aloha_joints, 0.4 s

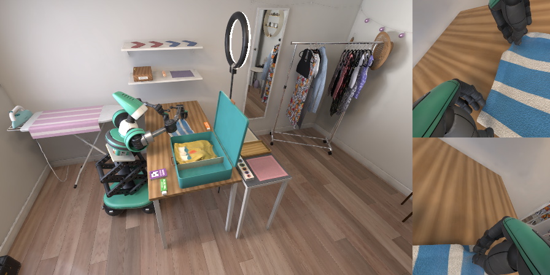R joints 125 9 -95 62 97 -54 10, 695 94 844, 1 3 -100, 71 70 3, 0, tips 15 38 125, 21 54 126, 9 53 126, -13 47 122, -28 49 110. L joints 119 48 -82 123 70 -106 110, 524 140 827, -5 -13 -99, -77 -63 12, 39, tips 15 -20 124, 21 -74 126, 4 -74 126, -13 -74 121, -28 -76 109. Torso joints 69. Base. Camera -153 -1556 1895, 47 67 -58, 82 -57 2
[2.072, 0.835, -1.437, 2.139, 1.225, -1.852, 1.926, 0.41, 0.015, -0.020, 0.124, 0.021, -0.074, 0.126, 0.004, -0.074, 0.126, -0.013, -0.074, 0.121, -0.028, -0.076, 0.109, 2.181, 0.160, -1.665, 1.082, 1.688, -0.947, 0.174, 0.00, 0.015, 0.038, 0.125, 0.021, 0.054, 0.126, 0.009, 0.053, 0.126, -0.013, 0.047, 0.122, -0.028, 0.049, 0.110, 0.069, 0.000, 0.000, 0.000]

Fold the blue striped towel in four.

[2.069, 0.827, -1.444, 2.104, 1.216, -1.853, 1.903, 0.41, 0.015, -0.020, 0.124, 0.021, -0.074, 0.126, 0.004, -0.074, 0.126, -0.013, -0.074, 0.121, -0.028, -0.077, 0.109, 2.123, 0.098, -1.671, 0.987, 1.674, -0.940, 0.131, 0.00, 0.021, 0.081, 0.101, 0.019, 0.030, 0.114, 0.005, 0.039, 0.118, -0.012, 0.047, 0.121, -0.028, 0.049, 0.110, 0.069, 0.000, 0.000, 0.000]
